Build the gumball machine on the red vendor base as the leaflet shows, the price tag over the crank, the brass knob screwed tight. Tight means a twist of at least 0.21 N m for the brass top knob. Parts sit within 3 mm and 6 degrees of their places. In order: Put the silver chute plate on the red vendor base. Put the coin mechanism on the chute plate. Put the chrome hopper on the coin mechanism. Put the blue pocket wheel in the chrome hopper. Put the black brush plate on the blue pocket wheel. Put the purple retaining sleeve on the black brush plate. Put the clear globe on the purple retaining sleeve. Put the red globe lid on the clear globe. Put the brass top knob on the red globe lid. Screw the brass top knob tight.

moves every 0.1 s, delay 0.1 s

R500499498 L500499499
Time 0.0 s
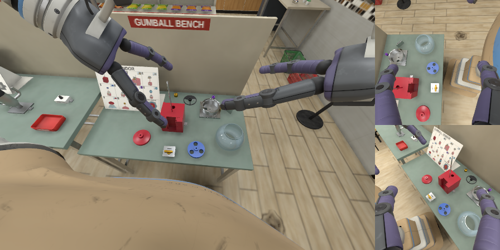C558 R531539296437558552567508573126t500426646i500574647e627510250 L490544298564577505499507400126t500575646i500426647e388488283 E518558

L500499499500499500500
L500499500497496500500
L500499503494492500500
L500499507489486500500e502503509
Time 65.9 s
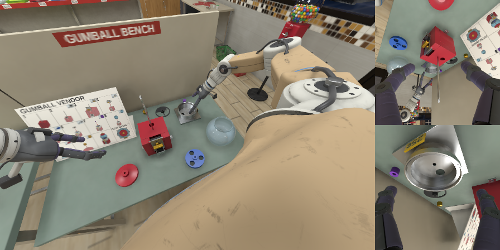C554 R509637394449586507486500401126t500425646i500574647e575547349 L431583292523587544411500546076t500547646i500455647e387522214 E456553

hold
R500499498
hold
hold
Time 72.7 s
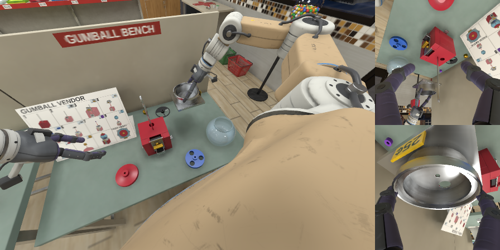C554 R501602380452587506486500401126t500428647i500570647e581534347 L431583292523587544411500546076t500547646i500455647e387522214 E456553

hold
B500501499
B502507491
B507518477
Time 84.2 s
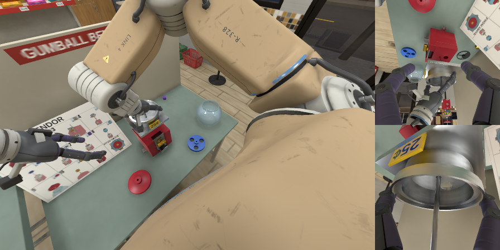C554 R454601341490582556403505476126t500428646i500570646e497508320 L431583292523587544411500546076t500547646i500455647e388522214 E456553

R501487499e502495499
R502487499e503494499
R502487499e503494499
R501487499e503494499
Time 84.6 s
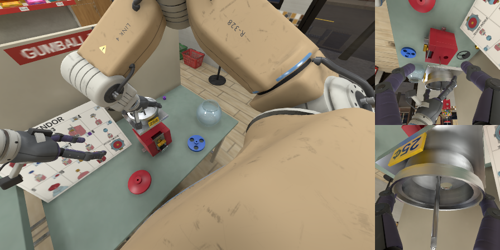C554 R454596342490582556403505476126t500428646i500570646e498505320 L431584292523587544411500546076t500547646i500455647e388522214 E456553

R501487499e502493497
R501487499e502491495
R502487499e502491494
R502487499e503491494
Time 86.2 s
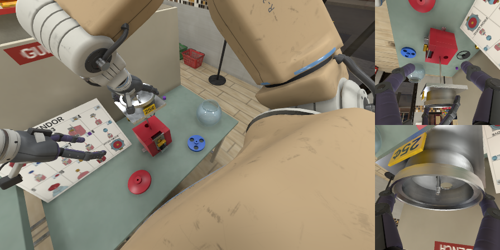C554 R454578342490582556403505476126t500428646i500570646e505493315 L431583292523587544411500546076t500547646i500455647e388522214 E456553

R502487499
R502487499
R502487499e502494495
R501489499e501494493
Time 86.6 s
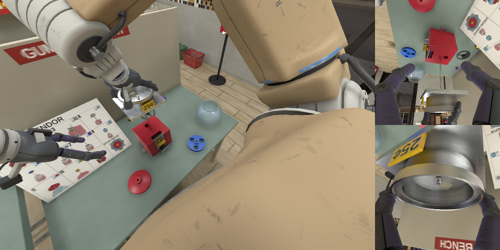C554 R455574342490582556403504476126t500428646i500570646e507490315 L431583292523587544411500546076t500547646i500455647e388522214 E456553

R501498498e498499496
R501509498e494507501
R502524499e489515506
R501539501e483523508
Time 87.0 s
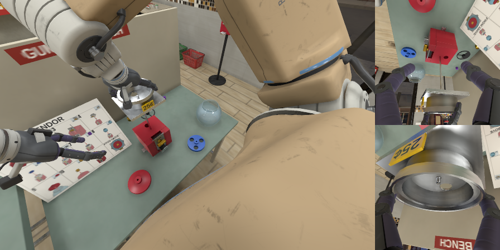C553 R454575342490582556403505476126t500428646i500570646e506489313 L431583292523587544411500546076t500547646i500455647e388522215 E456553

R501541500e482525507
R502541498e482527506
R502541498e483529505
R502540499
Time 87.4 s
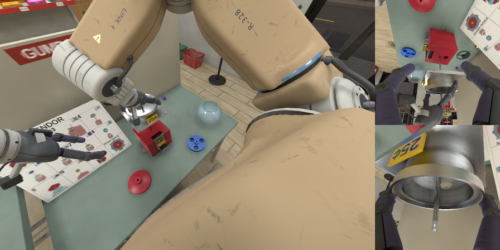C554 R454594342490582556403505476126t500428646i500570646e499500316 L431584292523587544411500546076t500547646i500455647e388522214 E456553

R501540499e487536510
R501540499e488539510
R502538499e490537507
R502533499e493536507
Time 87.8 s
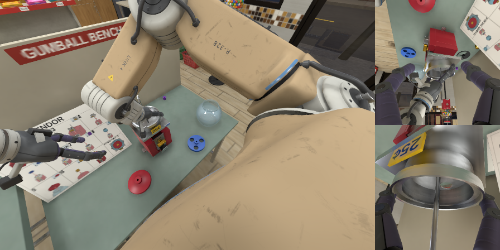C554 R454613342490582556403505476126t500428646i500570646e493514319 L431583292523587544411500546076t500547646i500455647e388522214 E456553

R502523498
R502514499
R501509499
R501507499
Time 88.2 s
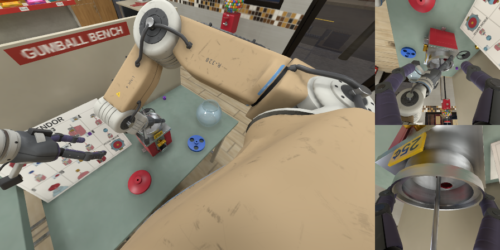C554 R455623342490582556403505476126t500428646i500570646e491525321 L431584292523587544411500546076t500547646i500455647e388522214 E456553

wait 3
R501499499t500520505i500469505
Rt500506502i500490503
Rt500499500i500501500
Rt500497500i500503501
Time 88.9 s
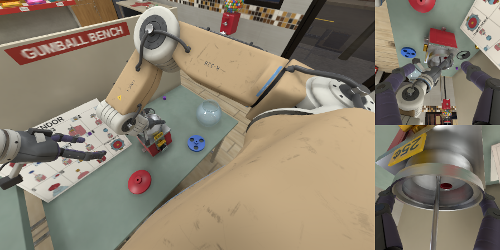C554 R454625342490582556403505476126t500426646i500572646e491527321 L431584292523587544411500546076t500547646i500455647e388522214 E456553

Rt500496499i500504500
Rt500490494i500510495
Rt500490493i500510494
Rt500494496
Rt500499500i500503498
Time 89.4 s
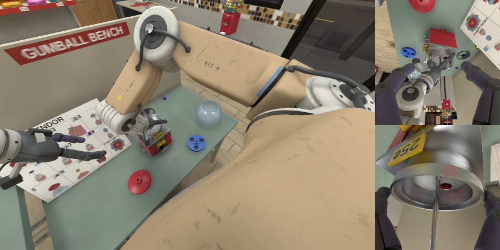C553 R454625342490582556403505476126t500415640i500583642e491527321 L431584292523587544411500546076t500547646i500455647e388522214 E456553

Rt500502501i500499500
Rt500502501
hold
R502498499
R503493494
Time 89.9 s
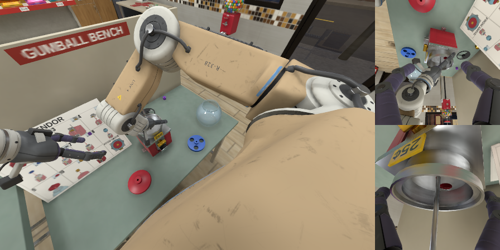C554 R454625342490582556403505476126t500416641i500583641e491527321 L431584292523587544411500546076t500547646i500455647e388522214 E456553

R503488488
R504484483
R504483483
R503485485
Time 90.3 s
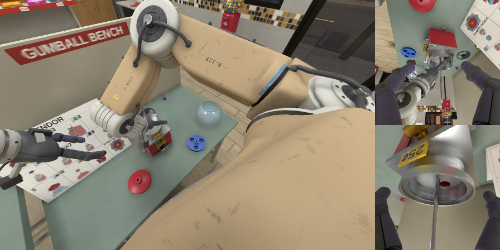C553 R455620336490582556403504476126t500416641i500583641e491524320 L431584292523587544411500546076t500547646i500455647e388522214 E456553

R503488488
R503493493
hold
hold
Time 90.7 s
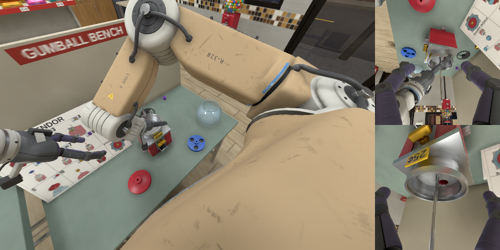C553 R456616332490582556403505476126t500416641i500583641e490521318 L431584292523587544411500546076t500547646i500455647e388522214 E456553

hold
hold
R502487497
R502473495e504476494
R502461496e508463490
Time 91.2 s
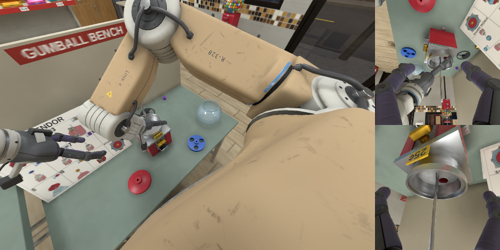C554 R456613332490582556403505476126t500416641i500583641e490520317 L431584292523587544411500546076t500547646i500455647e388522214 E456553

R501453497e513460491
R501450500e517459490
R501449502e519460489
R501451503e520462486
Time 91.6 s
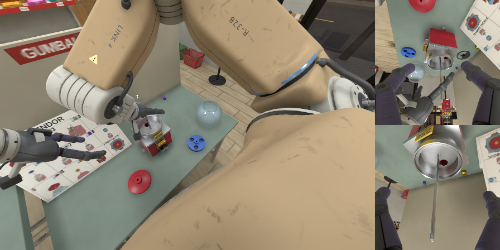C553 R456593331489582556403504476126t500416641i500583641e496502313 L431583292523587544411500546076t500547646i500455647e388522214 E456553

R500453503e519469488
R500463502e515480493
R501473501
R502485501
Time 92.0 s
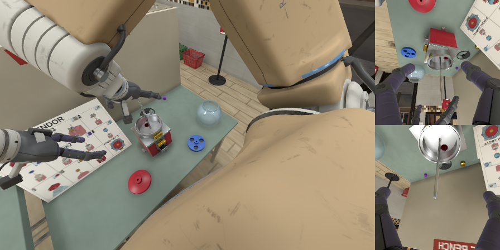C553 R456576332490582556403504476126t500416641i500583641e504489308 L431584292523587544411500546076t500547646i500455647e388522214 E456553

hold
R501498499
R501499499
hold
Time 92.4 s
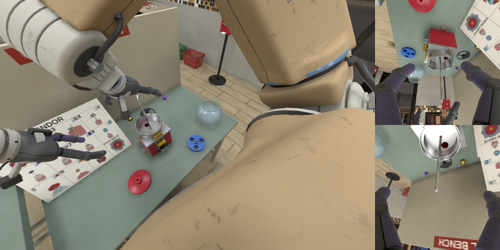C553 R456573332490582556403505476126t500416641i500583641e506487308 L431583292523587544411500546076t500547646i500455647e388522214 E456553

B500494505
B500483514
B501470525
B501459534
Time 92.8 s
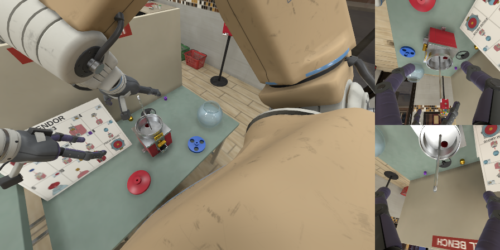C553 R456574333490582556403505476126t500416641i500583641e506487308 L431584292523586544411500546076t500547646i500455647e388522216 E456553

B502449541
B503442548
B503438552
B503435553
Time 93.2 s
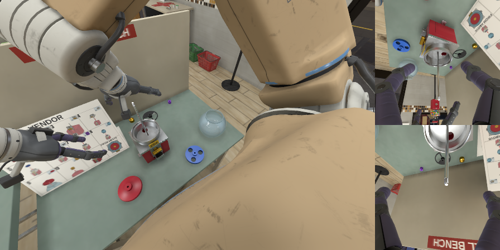C553 R456574333490582556403505476126t500416641i500583641e505487306 L431583292523587544411500546076t500547646i500455647e385522215 E456553

B502436552
B502439550
B502445545
B502453538
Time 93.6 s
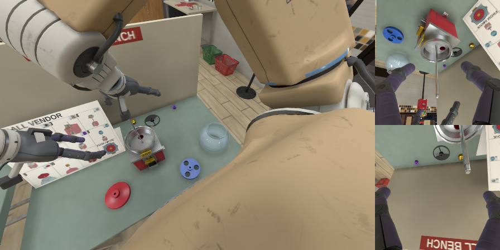C554 R455574332490582556403505476126t500416641i500583641e504487306 L431583292523587544411500546076t500547646i500455647e385522214 E456553

B501463530
B500476519
B500488510
hold
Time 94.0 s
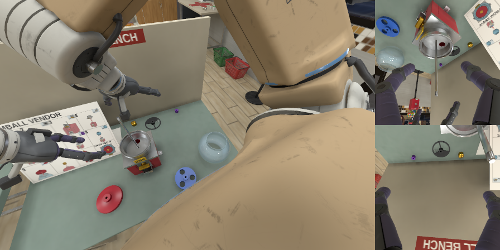C554 R455574332490582556403504476126t500416641i500583641e504487306 L431583291523587544411500546076t500547646i500455647e386522213 E456553

hold
hold
hold
hold
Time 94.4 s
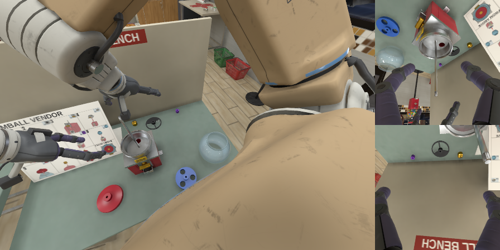C553 R456574332490582556403505476126t500416641i500583641e506487308 L431584292523587544411500546076t500547646i500455647e388522215 E456553

hold
hold
L510507497500501500500t500498500i500503500
L519516496501502500500t500490500i500512500
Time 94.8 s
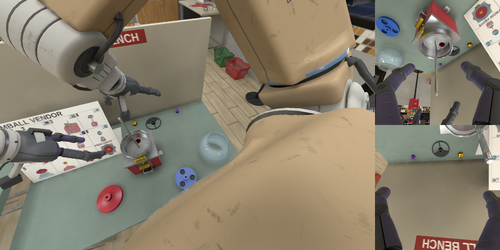C553 R456574332490582556403505476126t500416641i500583641e505487308 L431584292523587544411500546076t500547646i500455647e388522214 E456553

L528524494501503500500
L535530492501504499500t500490500i500512500
L539533491501504499500t500489500i500505500
L539534491501504499500t500495500i500505500
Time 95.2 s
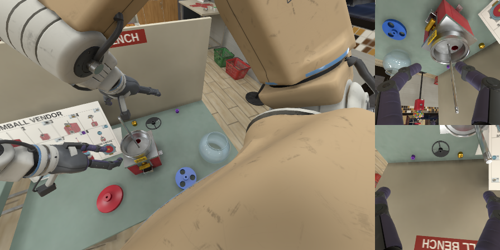C553 R456574332490582556403505476126t500416641i500583641e505487308 L444596289526586544414500551053t500536647i500467647e389528219 E456553

L539534491501505499500t500495500i500504500
L539535490501505499500t500495498i500509498
L539536490501504500500t500498499i500501499
L539535492501504500500i500501500
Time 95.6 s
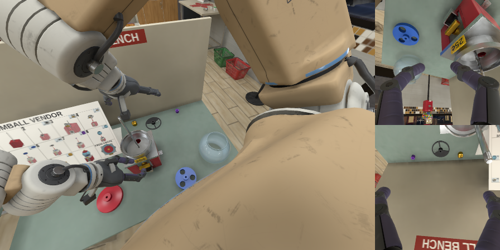C553 R456574332490582556403505476126t500416641i500583641e505487308 L460611285530585543417501556039t500528646i500473646e393540226 E456553

L538535493502505499500i500498501e518531513
L538536493502505499500
L537537494501504499500
L536537495501504499500
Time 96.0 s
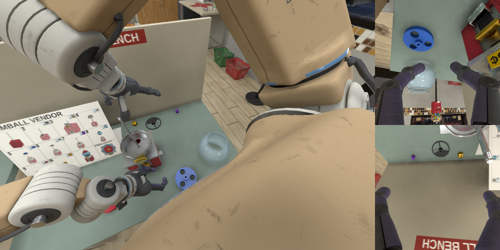C553 R456574332490582556403505476126t500416641i500583641e505487308 L477627283534584542421500562041t500529646i500472647e402554233 E456553

L534536497502504499500
L530533498502504500500
L523525499501503500500
L516517500
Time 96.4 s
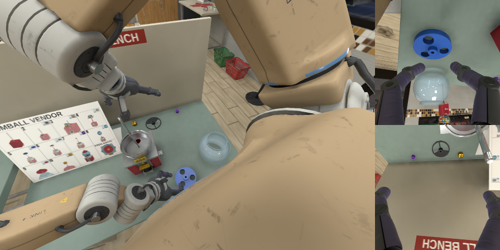C553 R455574332490582556403505476126t500416641i500583641e505487308 L490642282537583541425500566041t500529646i500472647e412569235 E456553

L508509500
hold
hold
hold
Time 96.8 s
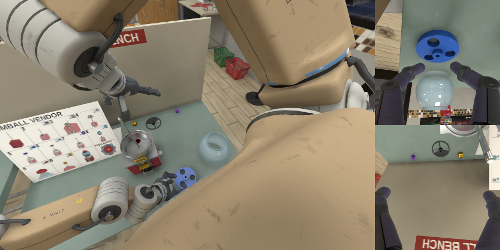C553 R455574332490582556403505476126t500416641i500583641e505487308 L493646282537583541426500567041t500529646i500472647e416573235 E456553

hold
hold
hold
L501499500
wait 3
L505508505501501500500
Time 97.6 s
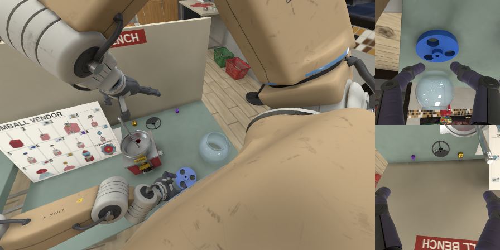C553 R455574332490582556403505476126t500416641i500583641e505487308 L493646282537583541426500567041t500529646i500472647e416573235 E456553

L509517510501502500500
L511519512
L511519511
L510518509
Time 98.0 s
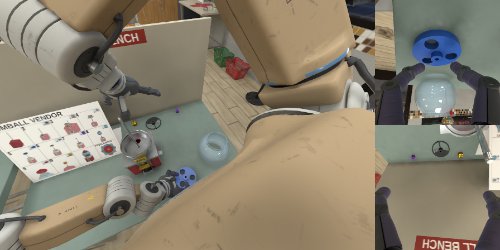C553 R455574332490582556403505476126t500416641i500583641e505487308 L496652286538583541427500568041t500529646i500472647e420576236 E456553

L508515507e513505503
L504508503
hold
L500499499
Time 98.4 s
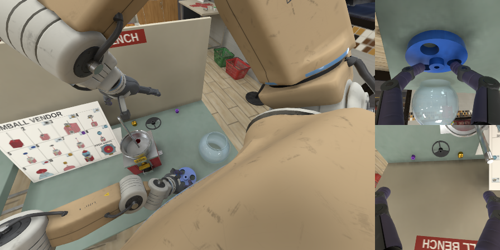C554 R455574332490582556403505476126t500416641i500583641e505487308 L499658289538583541427500568041t500529646i500472647e426578237 E456553

Lt500496501i500505500
hold
Lt500496500i500505500
Lt500494500i500505500
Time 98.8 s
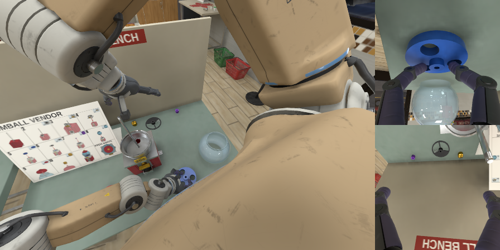C554 R455574332490582556403505476126t500416641i500583641e505487308 L499658289538583541427499568034t500526646i500475647e426578237 E456553

Lt500494500i500505500
Lt500495500i500505500
Lt500495500i500505500
Lt500494500i500506500
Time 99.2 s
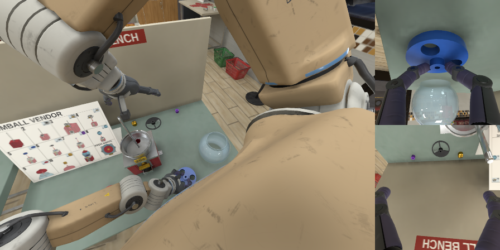C554 R455574332490582556403505476126t500416641i500583641e505487308 L499658289538583541427500568022t500519646i500480647e426578237 E456553

Lt500499499i500502499
Lt500495497i500510496
Lt500490495i500517493
Lt500486495i500520492
L501497499
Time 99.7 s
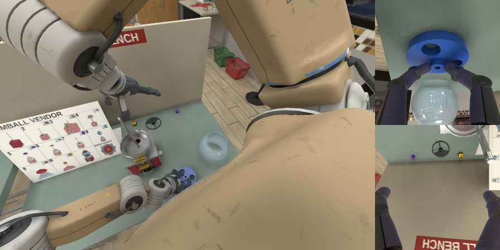C554 R455574332490582556403505476126t500416641i500583641e505487308 L499659289538583541427499568019t500518646i500482646e426578237 E456553

L500489499
L500480499
L500478499
L501481500
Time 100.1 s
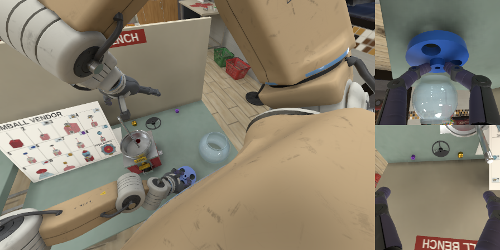C554 R455574332490582556403505476126t500416641i500583641e505487308 L499653289538583542427499568019t500518646i500483646e424577238 E456553

L501487499
hold
hold
hold
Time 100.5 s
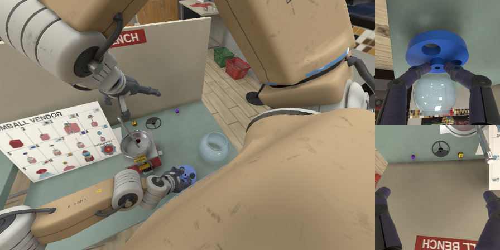C554 R455574332490582556403505476126t500416641i500583641e505487308 L499649289538583541427499568019t500518646i500483646e423574239 E456553

L493490503500501500500
L485480507500502500500
L478470509500503500500
L475462510500503499500
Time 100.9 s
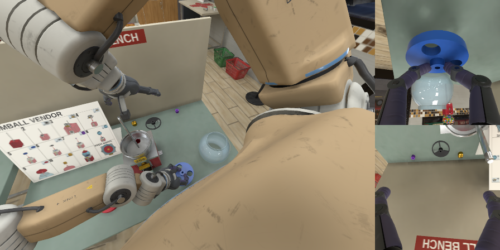C554 R455574332490582556403505476126t500416641i500583641e505487308 L495644291539583541428499569019t500518646i500483646e421571239 E456553

L474457511500503500500e478467502
L476455510500504500500e481463503
L478454510500504500500
L478454510500503500500
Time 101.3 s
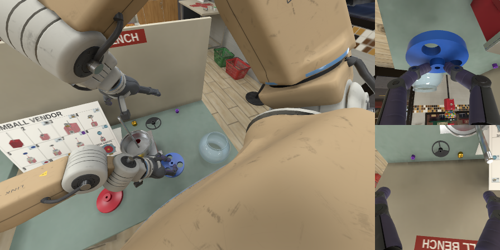C554 R456574332490582556403505476126t500416641i500583641e505487308 L484626296541582539432499573018t500518646i500483646e411558240 E456553

L477452510500503500500
L476453508499504500500
L472454503499504500500
L469456500500504500500
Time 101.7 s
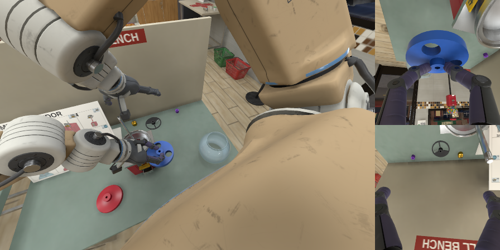C554 R456573332490582556403505476126t500416641i500583641e505487308 L474606300543583537435500576018t500518646i500483646e405543238 E456553

L473455504
L480453510
L483454513500500499500
L485458514
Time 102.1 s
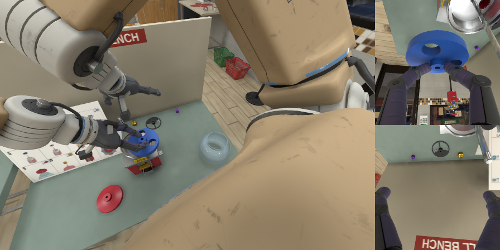C553 R456573332490582556403505476126t500416641i500583641e506487308 L463587303544582536437499578018t500518646i500483646e400531234 E456553

L485465511500499500500
L484471507
L484475505
L482477506
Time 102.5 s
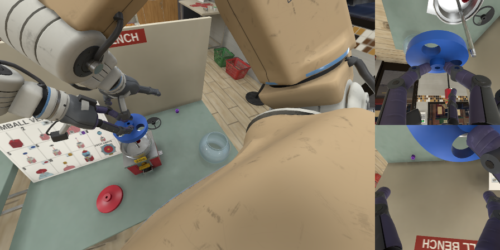C554 R456573332490582556403505476126t500416641i500583641e505487308 L456574307544582536437500578018t500518646i500483646e401521233 E456553

L480484511
L476493517t500494497
L477502521500498501500t500499499i500521492
L480508522
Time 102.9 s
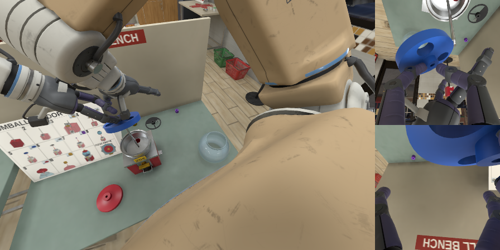C553 R455573333490582556403504476126t500416641i500583641e504487309 L448567312546582535438501578018t500505641i500471648e402516234 E456553

L486510517i500534489
Li500540489
hold
hold
